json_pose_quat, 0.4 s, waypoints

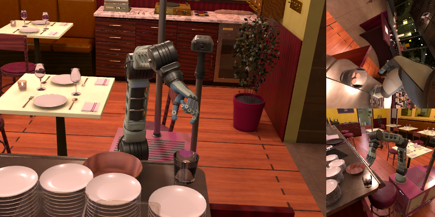R 820 165 197, 47 -12 -87, 25 97 0, 28, tips 12 11 104, 13 67 106, 6 37 62, -8 34 55, -18 33 50. Camera 1967 168 727, -92 -6 -40, -8 100 5
{"arm": {"position": [0.820, 0.165, 0.197], "rotation": [0.250, 0.122, 0.960, -0.030], "gripper": 0.028, "thumb": [0.012, 0.011, 0.104], "index": [0.013, 0.067, 0.106], "middle": [0.006, 0.037, 0.062], "ring": [-0.008, 0.034, 0.055], "little": [-0.018, 0.033, 0.050]}}

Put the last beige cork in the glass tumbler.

{"done": true}
